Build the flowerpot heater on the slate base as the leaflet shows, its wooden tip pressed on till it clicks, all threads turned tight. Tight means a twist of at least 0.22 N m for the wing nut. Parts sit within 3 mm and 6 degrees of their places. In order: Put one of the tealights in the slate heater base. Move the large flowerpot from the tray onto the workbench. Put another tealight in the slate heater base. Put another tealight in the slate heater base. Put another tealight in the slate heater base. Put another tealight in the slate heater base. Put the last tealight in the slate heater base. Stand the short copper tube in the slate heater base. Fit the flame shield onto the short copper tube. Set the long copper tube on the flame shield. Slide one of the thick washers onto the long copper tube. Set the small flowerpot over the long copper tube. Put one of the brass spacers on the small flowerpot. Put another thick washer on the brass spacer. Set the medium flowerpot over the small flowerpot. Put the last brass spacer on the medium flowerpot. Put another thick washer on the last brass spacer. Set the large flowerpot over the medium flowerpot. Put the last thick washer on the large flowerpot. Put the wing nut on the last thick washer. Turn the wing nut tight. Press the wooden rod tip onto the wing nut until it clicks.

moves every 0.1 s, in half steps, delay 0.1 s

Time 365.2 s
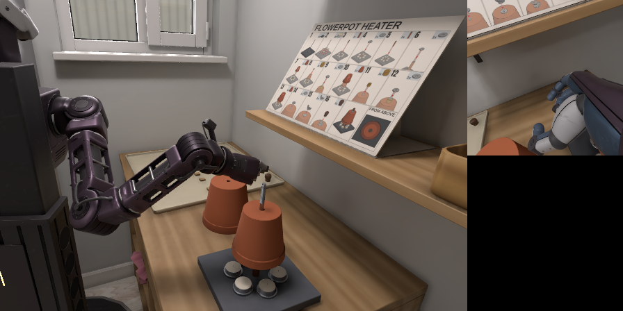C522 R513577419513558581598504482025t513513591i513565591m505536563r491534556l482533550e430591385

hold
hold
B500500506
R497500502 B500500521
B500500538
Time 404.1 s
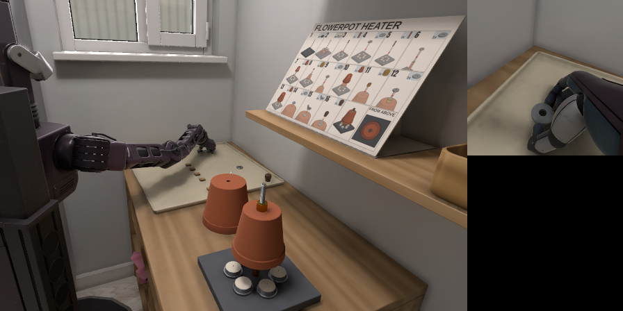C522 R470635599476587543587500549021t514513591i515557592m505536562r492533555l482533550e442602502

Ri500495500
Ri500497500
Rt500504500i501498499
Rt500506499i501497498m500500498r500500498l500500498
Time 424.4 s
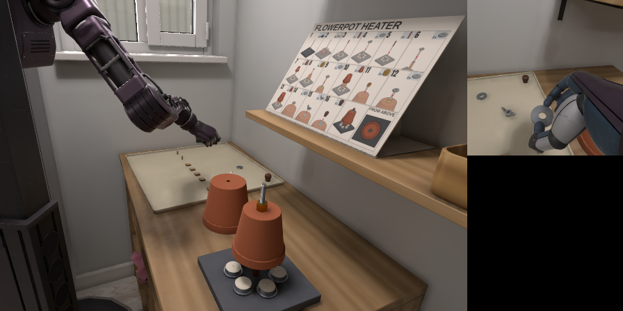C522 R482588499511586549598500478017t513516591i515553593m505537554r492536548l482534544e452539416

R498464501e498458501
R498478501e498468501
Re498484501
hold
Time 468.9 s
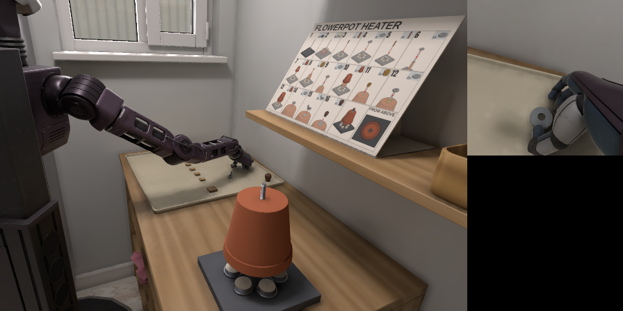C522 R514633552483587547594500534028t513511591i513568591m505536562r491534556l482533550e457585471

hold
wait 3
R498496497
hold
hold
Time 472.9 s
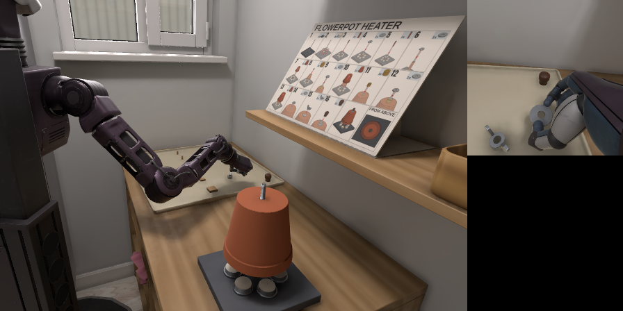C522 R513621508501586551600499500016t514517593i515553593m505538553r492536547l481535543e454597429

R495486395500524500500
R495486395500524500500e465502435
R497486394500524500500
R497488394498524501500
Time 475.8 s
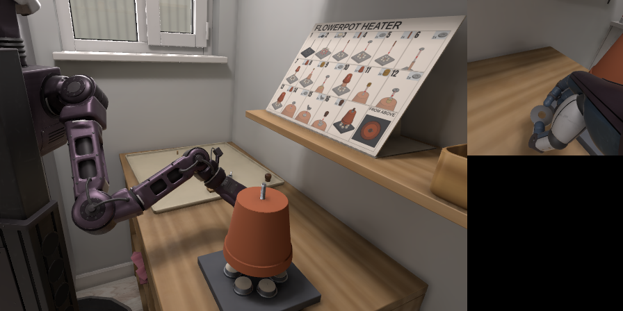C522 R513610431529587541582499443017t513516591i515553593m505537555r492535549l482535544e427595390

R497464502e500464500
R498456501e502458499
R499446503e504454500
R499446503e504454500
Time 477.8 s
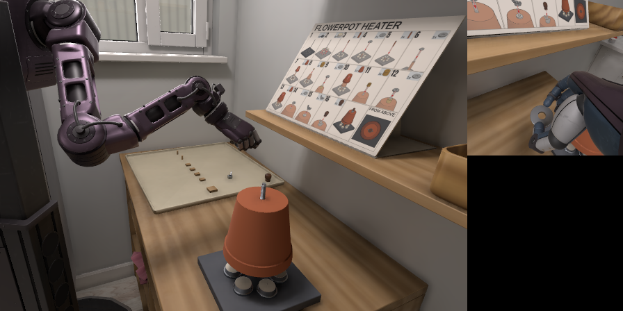C522 R513565431529587541582499443017t513515591i515553592m505537555r492535549l482535544e427551390

R498488504e497484502
hold
hold
R497496483500504500500
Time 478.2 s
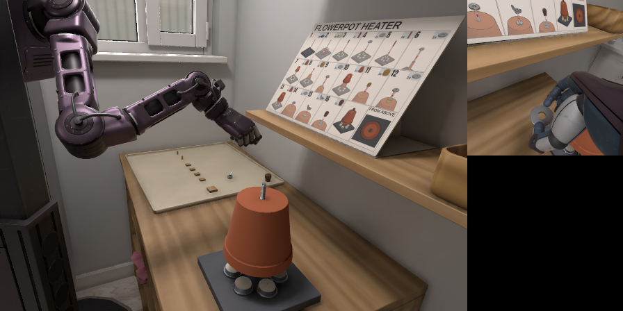C522 R513563431529586541582499443017t513515592i515553592m505537555r492535549l482535544e426547390

R496492461500508500500
R495490434500514500500
R493490414500518500500
R493490403500522500500
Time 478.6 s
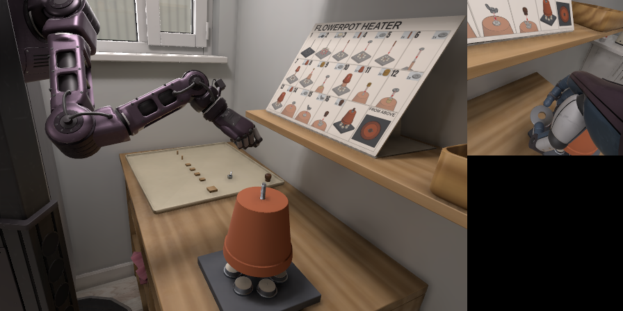C522 R513562420532586539578499437017t513515592i515553592m505537555r492535549l482535544e423546388

R494492400500524500500e474480474
R497498398500526500500
R500506399500528500500
R503512404500530500500t500503498i501493497
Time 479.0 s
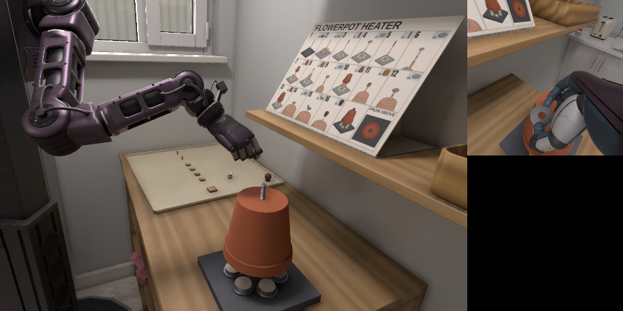C522 R512561398538586533566500425017t513515592i515553592m505537555r492535549l482535544e417543382

R505516412498528501500
R504512434497522499500t501504498m500500499r499500499
R502508455499516498500t501505498i502492497r499501499
R499504478t500504498m500500498l500500499
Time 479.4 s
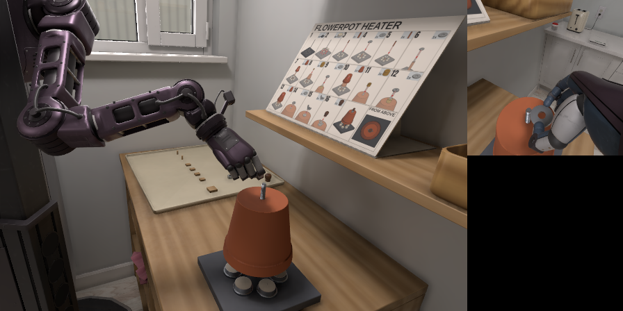C522 R513564381543586526552500414017t514516592i515553592m505537554r491535548l482535544e416542382

Rt499502498i501493497m500500499
Rm500500501l500500501
hold
Rr500499501
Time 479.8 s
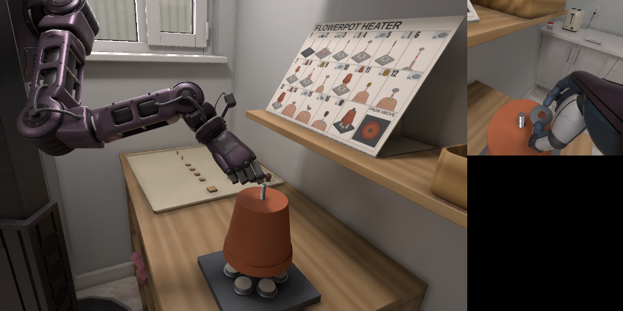C522 R514565379544586525550500413017t514516591i515553593m505537554r491536548l482535544e416543382

R507498508500502500500
R523498517
R532504521
R529512518499500498500
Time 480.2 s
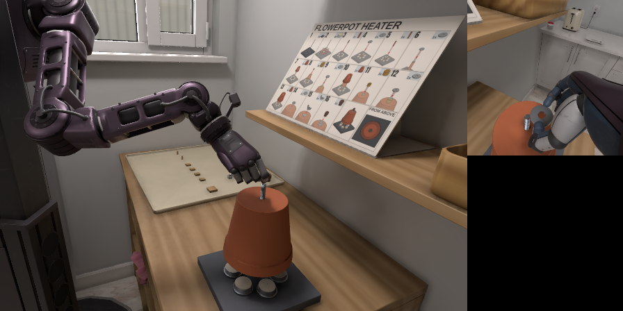C522 R517565381544586525549500413017t514516591i515553593m505537554r491535549l482535544e418543383

R517512513
R504506507
hold
hold
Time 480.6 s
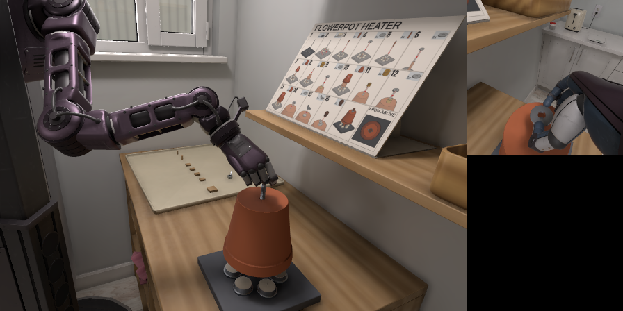C522 R520567383545586525549499413017t514516591i515553593m505537554r491535549l482535544e422544385

hold
hold
R498500504499500498500
R497504502
R497508502499500498500
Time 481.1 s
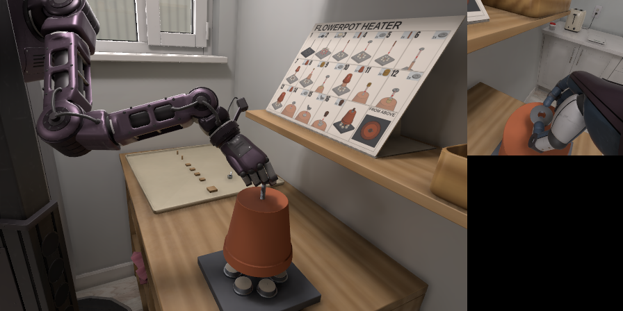C522 R520568383545586524549499413017t514516591i515553593m505537554r491535549l482535544e422544385

R497510502
R497510502
R498510501
R499510503e501500497
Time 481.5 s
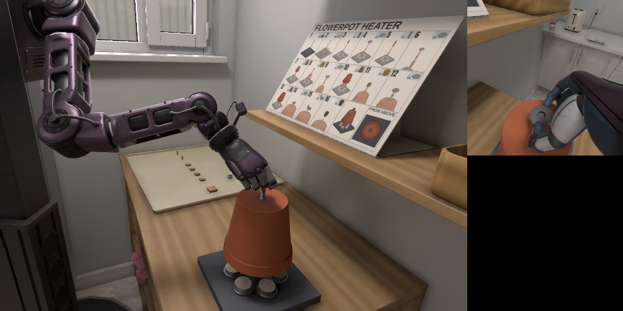C522 R520570383546586524549498413017t514516591i515553593m505537554r491535549l482535544e421545386

R498510504
R498510504
R498508501
hold
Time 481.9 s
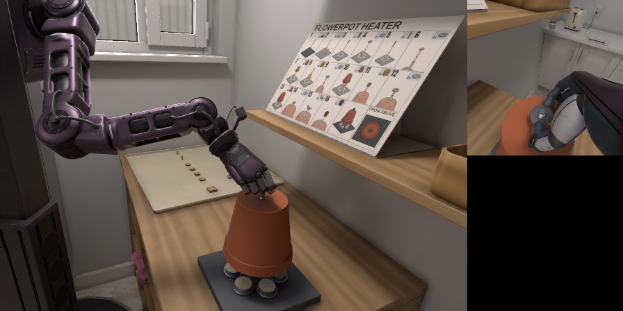C522 R520572383546586524549498413017t514516591i515553593m505537554r491535549l482535544e421546386

hold
R498498504
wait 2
R497506502502500499500
R497514502
R497514502501500497500
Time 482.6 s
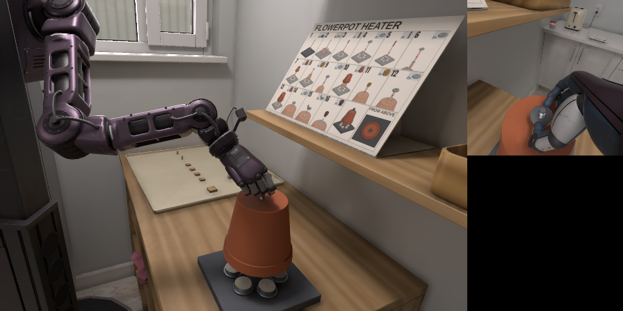C522 R520573383546586524549499413017t514516591i515553593m505537554r491535549l482535544e421546386

R498512504
R498512504
R499510503
R498506501
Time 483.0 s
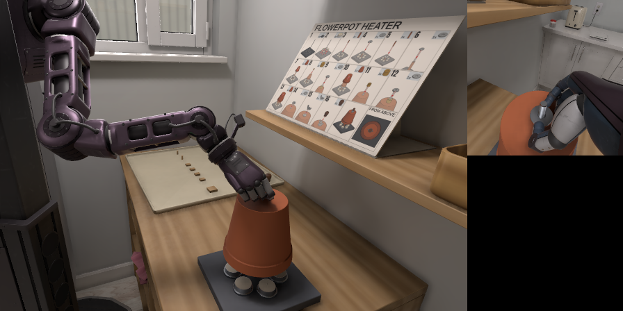C522 R520576383547585525549499413017t514516591i515553593m505537554r491535549l482535544e420548388

hold
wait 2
Rt500501499i501496498
R498496504t500501500i500499500
Rt500498500i500502500
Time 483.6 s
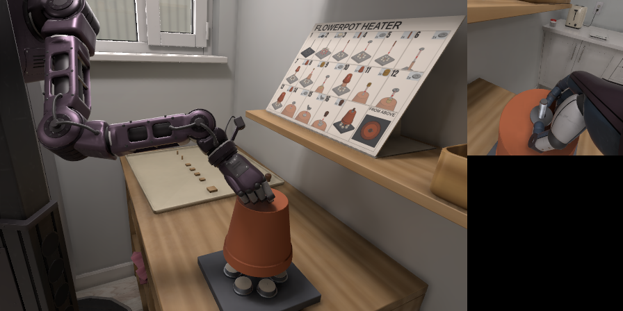C522 R520577383547585525549499413017t514516591i515553593m505537554r491535549l482535544e420548388

R497494502t499496500i499504500
R489484497t499492500i498513499m500500502r500500501l500500501
R480470493t499497500i499511499m500499504r500500503l500499503
R468458488t500502499m500500505r500500503
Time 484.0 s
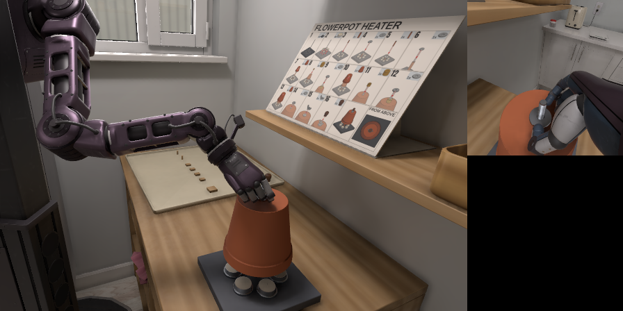C522 R519576383547585525549499413024t513511591i514558593m505537555r491535549l482535545e419548387

R462454485m500500505r500500503
R458462487l501499502
R464474488m500500502r500500502l501499503
R476488495m500500501
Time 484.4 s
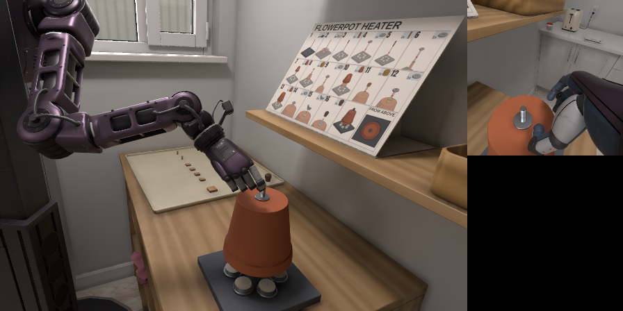C522 R512568379547585525549498413026t513513591i513566592m505537561r491535553l482534548e413545383

hold
Rr500499501
R499498503
hold
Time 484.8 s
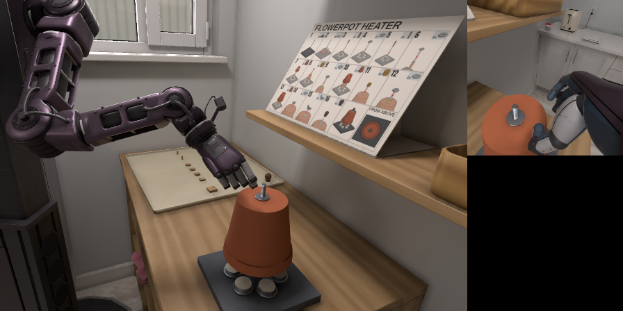C522 R510566378547585525549499413025t513513590i513566592m505537562r491535554l482533550e411544382

Rt501500501i500500501
Rt501497507i499505508
Rt502488512i498514512
Rt500481512i499518510
Rt500481505i501513504r500500501
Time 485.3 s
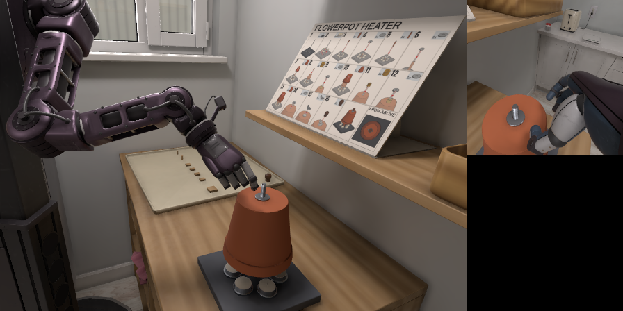C522 R509566378547585525549499413033t514509598i512573601m505537562r491534555l482533550e411544382

Rt498489501i501508500
Rt499495499i501504499
hold
hold
R498494513498494501500t500505501i500495501
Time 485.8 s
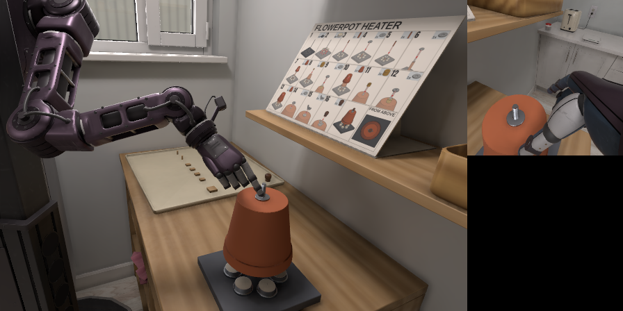C522 R510566378547585525549499413060t513490603i513589604m505537562r491534556l482533550e411544382

R496488525497486502500t500511501i500483502
R494480542494478501500t500515501i500484501
R494474554494472501500t500512500i500487500e499478482
R493470561492468502500t500511500i500489500
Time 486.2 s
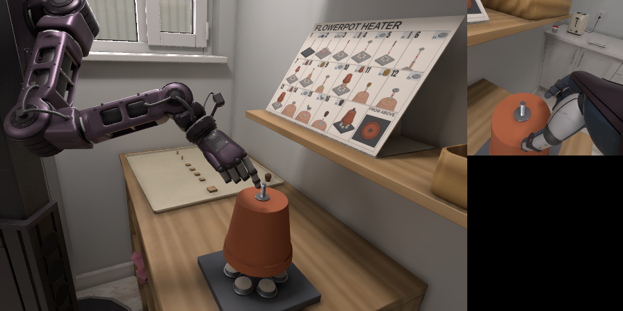C522 R509564383544586527557497418043t513500605i513574606m505537562r491534556l482533550e410543381

R492470562492466502500t500512500i500495500
R493472564492464502500t500505500i500495500
R493470564492464502500t500503500i500497500
R493470564492464502500t500502500
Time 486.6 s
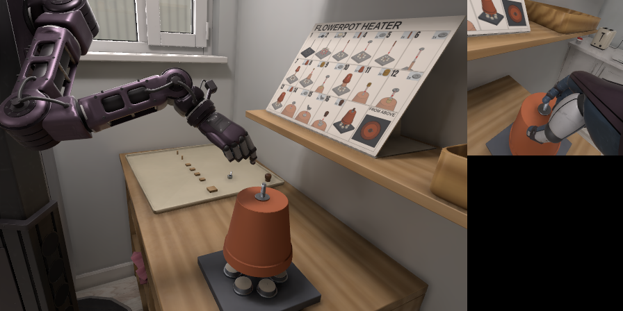C522 R508558396535588531575493434025t513513605i513565605m505537562r491534556l482533550e411538377

R493470564492464502500i500497500e524492498
R493470561492466502500t500508499i501492499m500500499r500500498l500500499e527496503
R494472559492470502500t499501500i499500500m500500501r500499500l501500500
R496478546494476501500i499502500m500500501l501500500
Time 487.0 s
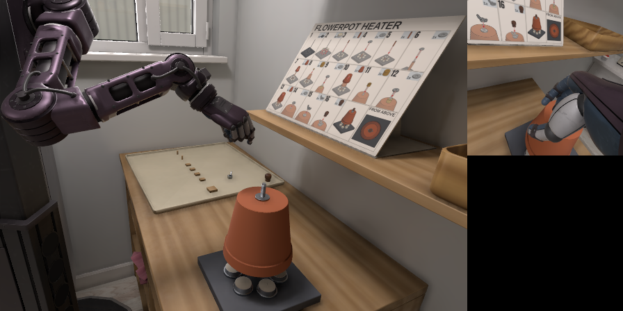C522 R506552409525591533589492455020t513516605i513560605m505537562r491534555l482533550e416535376

R495486532497482502500r500500501l500500501
R495492516t500499500
hold
hold
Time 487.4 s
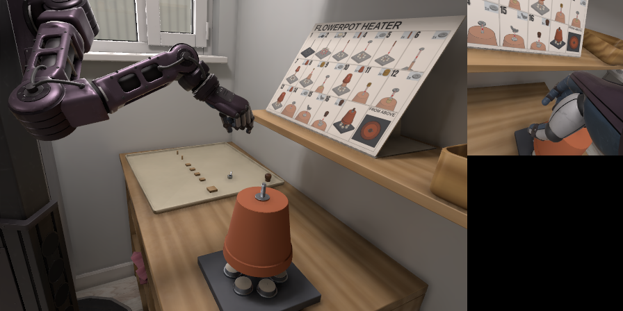C522 R506549416520592534594491468021t513516605i512562605m505537563r491534556l482533550e419532375

hold
R499504503l500500499
R499516503e500516500
R497532502e500532500
R497546502e498546501
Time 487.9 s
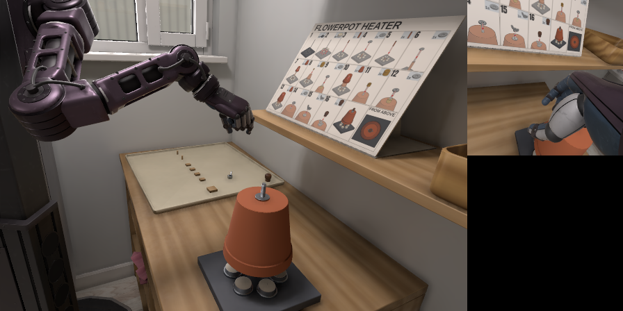C522 R506551416520592534594492468021t513516605i512562605m505537563r491534556l482533550e419533375

R498550504e498548501
R499548503e498546501
R499540503e500542500
R498536501e502540499
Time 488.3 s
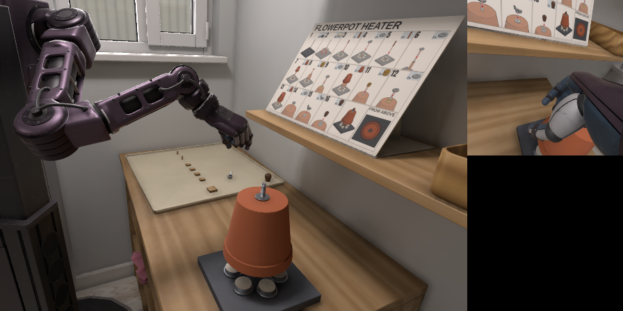C522 R506561416520592534594492468021t513516605i512562605m505537563r491534556l482533550e419543375

R497526502e504536495
R498512504
hold
hold
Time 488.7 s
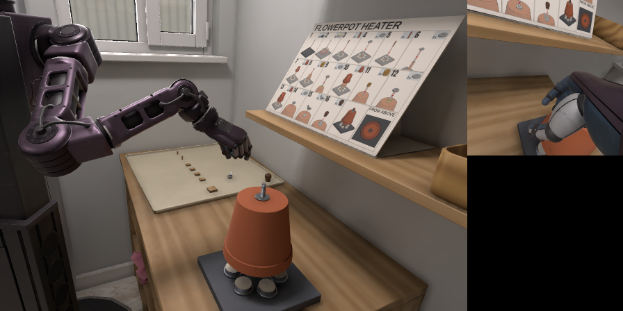C522 R506567416520592534594492468021t513516605i512562605m505537563r491534556l482533550e420550375

hold
hold
R501508518497492499500
R507518537496484500500
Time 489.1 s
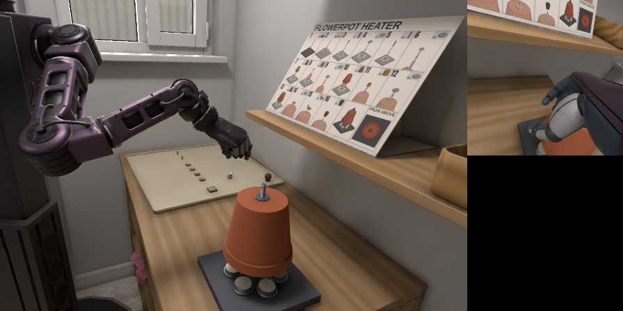C522 R506567416520592534594491468021t513516605i512562605m505537563r491534556l482533550e420550375

R513528564491476500500
R518534580489470501500
R519540590488466500500e550528540
R518542593488464500500e552530547
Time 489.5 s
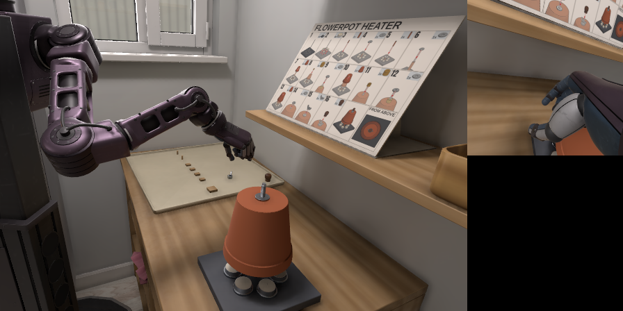C522 R509573429513594531599491487021t513516605i512562605m505537563r491534556l482533550e427551378

R515540595488464500500e553518541
R509542594489466501500
R502544597489476501500
R498546602489486501500
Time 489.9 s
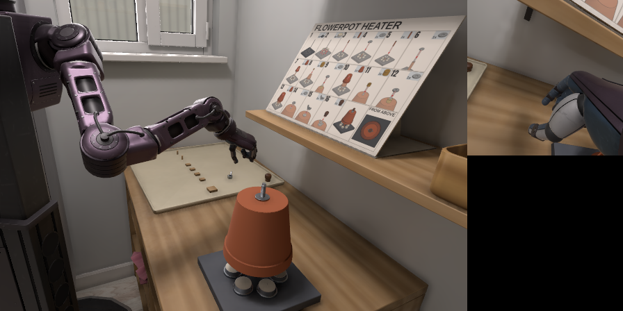C522 R512583449505597525599492512021t513516605i512562605m505537563r491534556l482533550e438555387

R493548605489492501500e552514560
R488548604489496501500e549512562
R486546600488496500500
R484546601488496500500
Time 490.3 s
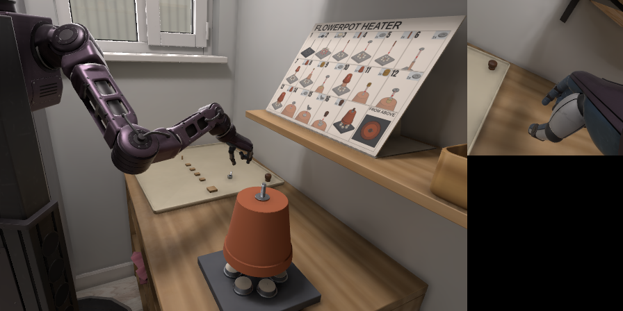C522 R511593470503598518598494518021t513516605i512562605m505537563r491534556l482533550e448559399

R484548601489496501500
R484548601489496501500
R484548601489494501500
R486546600489494501500
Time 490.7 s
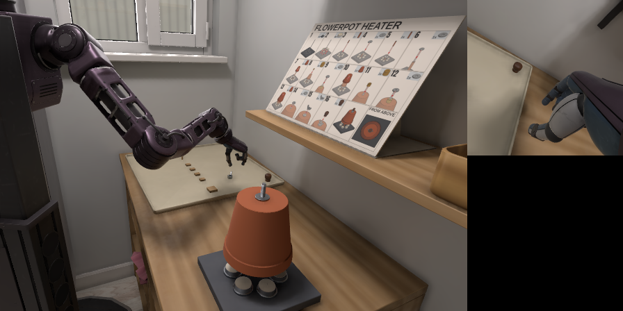C522 R508604491502600509598496522021t513516605i512562605m505537563r491534556l482533550e454564417

R486546597489496501500
R486542593491496500500
R487534574494496501500
R489524550496498500500
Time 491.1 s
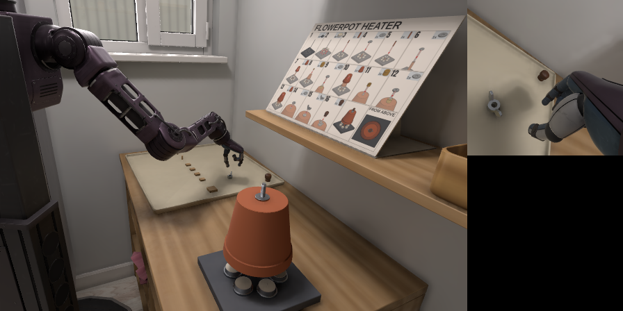C522 R505613511500600501597499525021t513516605i512562605m505537563r491534556l482533550e456567438

R493512525
hold
hold
hold
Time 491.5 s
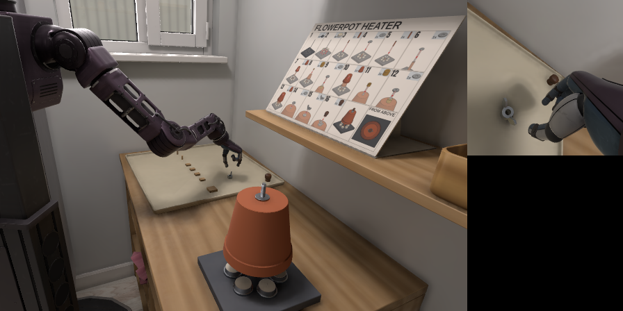C522 R504615515500600500597500526021t513516605i512562605m505537563r491534556l482533550e454567446

hold
hold
R498500497
hold
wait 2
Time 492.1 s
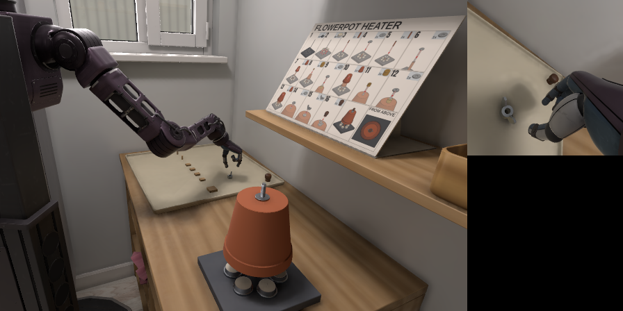C522 R504616515500600500597500526021t513516605i512562605m505537563r491534556l482533550e454568446

R495510512
R491524526
R490536535500498500500
R490540535
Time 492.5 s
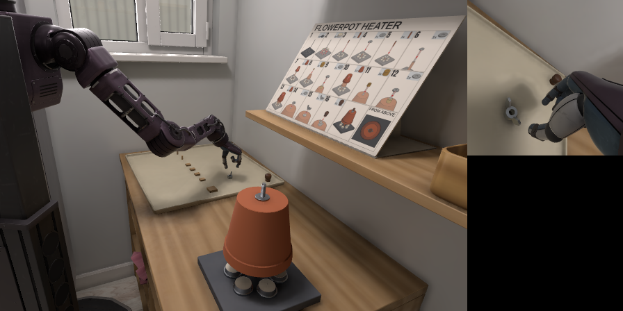C522 R504618517500600500597500526021t513516605i512562605m505537563r491534556l482533550e453568449

R493540525
R497536511
R497534502
R497528499
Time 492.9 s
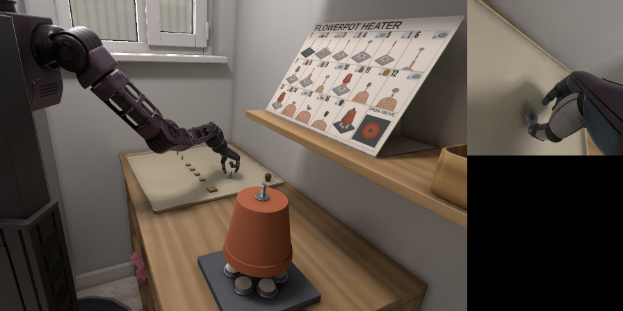C522 R503627523500600500596500527021t513516605i512562605m505537563r491534556l482533550e450569456

R497516499
hold
hold
hold
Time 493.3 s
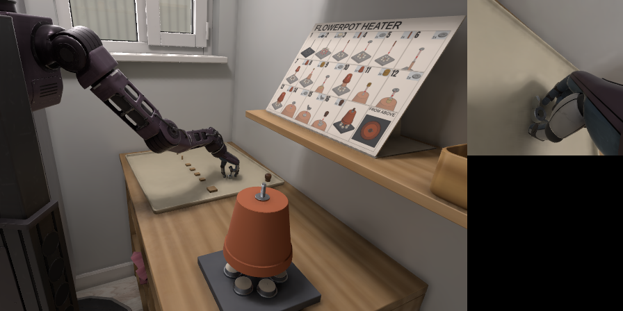C522 R502631523500600500596500527021t513516605i512562605m505537563r491534556l482533550e449569458

hold
R499502498500502500500t500505500i500495500
R499504498
Rt500505500i500495500
Rt500505500i500495500
Rt500505500i500495500
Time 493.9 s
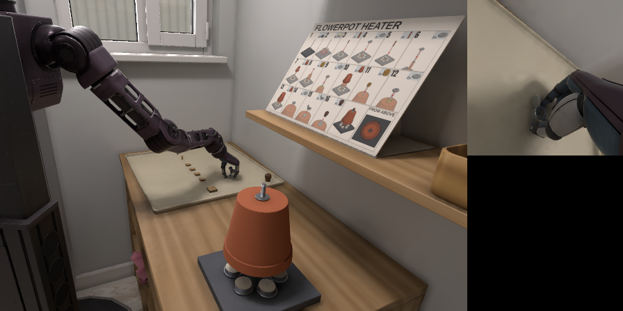C522 R502631523500600500597500526014t513521605i513558605m505537563r491534556l482533550e449569458

Rt500504500i501495500
Rt500505500i501494500
Rt500504499i500496499
Rt501509497i501491497m500500498r500500498l501500499
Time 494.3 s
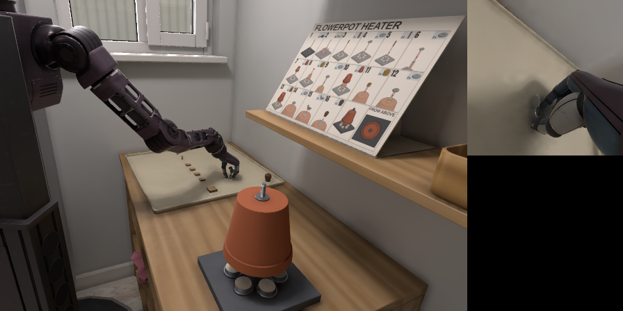C522 R502631523500600500597500526008t513524605i513554606m505537563r491534556l482533550e449569458

Rt501515495i502486495m500500497l501500498
Ri502486495r500500497
Rt501516495i502485495m500500497l501500498
Rr500500498l500500498
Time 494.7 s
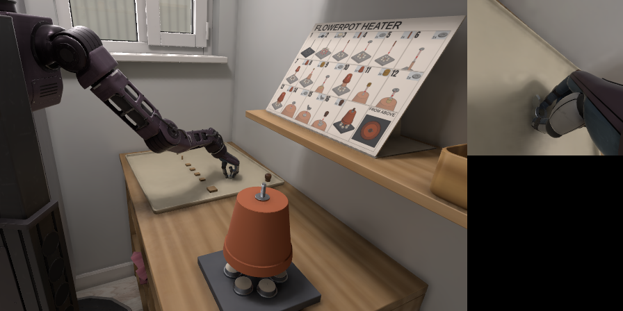C522 R502631523500600500597500526007t513525604i513552605m505537560r492534554l482533548e449569458

Rm500500497r500500498l500500498
Rr500500498l500500498
hold
Rm500500498r500500498l500501498
R500496500
hold
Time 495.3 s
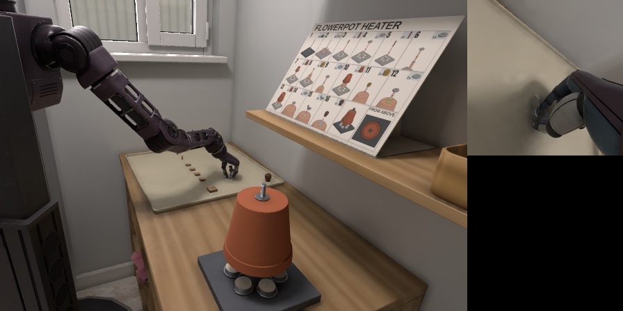C522 R502631523500600500597500526007t512525604i513552605m505537556r492533550l482533545e449569458

Rt502516495m500500498r500501498l500501499
hold
hold
R497480499
R499460494e516492479
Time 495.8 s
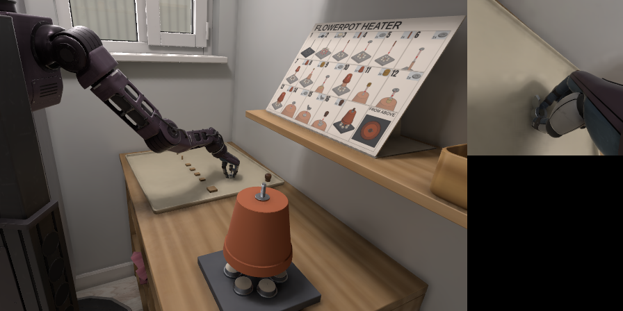C522 R503631523500600500597500526007t512526604i513552605m505537554r492534548l482535543e449569458

R501456469e523494455
R502460443499498503500
R504470417500498504500
R507476399500498504500
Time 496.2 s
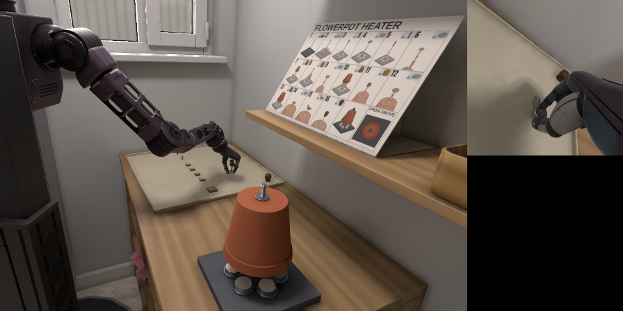C522 R503622515499600500596501526007t512526604i513552605m505537553r492534548l482535543e453568449

R508480392500498504500
R506480393
R507480395499498503500
R509480394500498504500
